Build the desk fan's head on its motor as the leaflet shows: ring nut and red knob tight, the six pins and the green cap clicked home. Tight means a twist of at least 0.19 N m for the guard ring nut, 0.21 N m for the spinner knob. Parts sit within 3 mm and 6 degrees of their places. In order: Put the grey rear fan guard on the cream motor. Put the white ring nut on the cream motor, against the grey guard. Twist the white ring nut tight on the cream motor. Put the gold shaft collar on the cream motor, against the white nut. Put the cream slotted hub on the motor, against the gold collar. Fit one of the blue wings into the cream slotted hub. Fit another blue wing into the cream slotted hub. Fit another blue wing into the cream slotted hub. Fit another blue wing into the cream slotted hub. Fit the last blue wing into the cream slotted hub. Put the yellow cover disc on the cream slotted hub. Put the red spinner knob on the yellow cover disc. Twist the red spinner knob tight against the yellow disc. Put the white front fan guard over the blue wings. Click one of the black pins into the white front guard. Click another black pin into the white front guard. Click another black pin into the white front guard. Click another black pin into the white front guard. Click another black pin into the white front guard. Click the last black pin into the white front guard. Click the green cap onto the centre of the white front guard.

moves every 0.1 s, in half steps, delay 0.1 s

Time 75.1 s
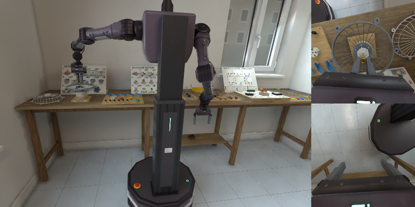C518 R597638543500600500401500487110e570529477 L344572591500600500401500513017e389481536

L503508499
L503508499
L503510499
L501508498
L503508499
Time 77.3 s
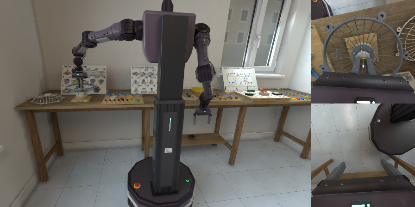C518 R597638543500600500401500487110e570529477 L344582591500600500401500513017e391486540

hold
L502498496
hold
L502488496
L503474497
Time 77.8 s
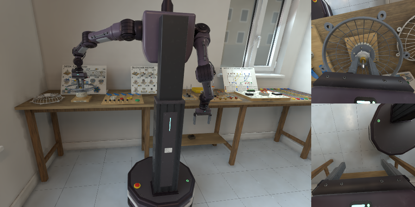C518 R597638543500600500401500487110e570529477 L344582591500600500401500513028e391486540

L503456499
L503440499
L518444499500504500534
L541462500500512500500
L569484500500520500500
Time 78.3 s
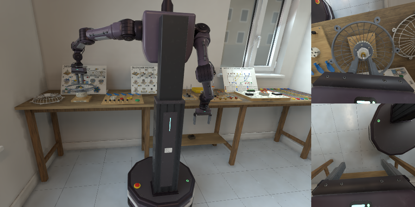C518 R597638543500600500401500487110e570529477 L347570591500600500401500515028e388480532

L599498502500530500500
L618508503500536500500
L624514503501538498500
L618516503501536498500
L601516502500532500500e499498502
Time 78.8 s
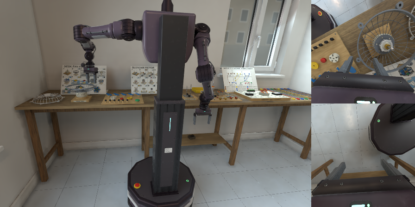C518 R597638543500600500401500487110e570529477 L372571592499600500409499541062e386479524

L582520501500526500500
L566526503501520498500
L565544501499520497500
L575562501500524500500
L584570502500526500500
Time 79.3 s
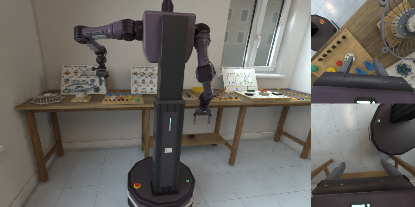C518 R597638543500600500401500487110e570529477 L395581593500600500423500564062e387482527

L576562503500522500500
L560550501500518500500
L539538499500512500500
L520528498501506498500
L509516499
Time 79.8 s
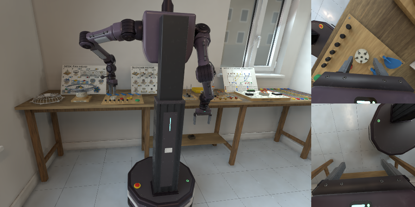C518 R597638543500600500401500487110e570529477 L411595594500600500434500576062e389488534

L503508499
hold
hold
hold
L502508496
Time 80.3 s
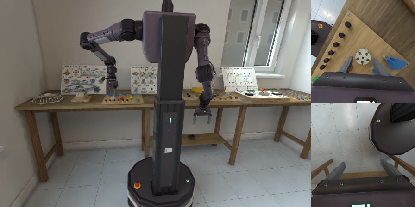C518 R597638543500600500401500487110e570529477 L412598594501600500435500576062e390489535

L502518496501500503500e503504508
L502522496e504504510
L503520499
L503516499
L501510498
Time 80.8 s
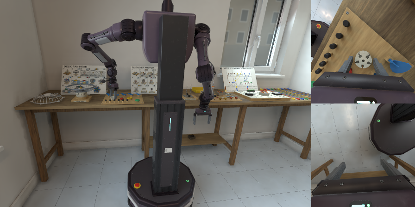C518 R597638543500600500401500487110e570529477 L412603593500600500435500576062e390490536

hold
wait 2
L501498498500500500460
L501498498500500500460
L503498499500500500460
L503498499
